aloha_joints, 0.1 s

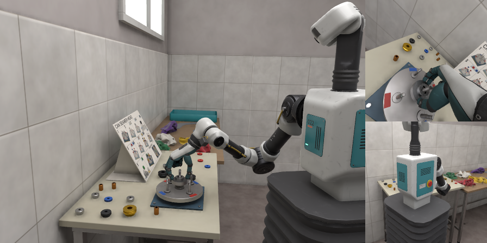R joints 2 38 131 25 -90 30, 419 -335 941, 0 0 -100, 99 -13 0, 45, tips 15 15 124, 24 76 125, 6 76 125, -10 41 62, -22 40 55. Torso joints 349. Base. Camera 570 702 1379, -15 -97 -20, -99 15 2
[0.035, 0.664, 2.292, 0.437, -1.573, 0.525, 0.47, 0.015, 0.015, 0.124, 0.024, 0.076, 0.125, 0.006, 0.076, 0.125, -0.010, 0.041, 0.062, -0.022, 0.040, 0.055, 0.349, 0.000, 0.000, 0.000]

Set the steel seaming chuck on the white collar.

[0.034, 0.665, 2.293, 0.438, -1.573, 0.526, 0.47, 0.015, 0.017, 0.124, 0.024, 0.076, 0.125, 0.007, 0.077, 0.125, -0.010, 0.041, 0.064, -0.021, 0.040, 0.057, 0.349, 0.000, 0.000, 0.000]
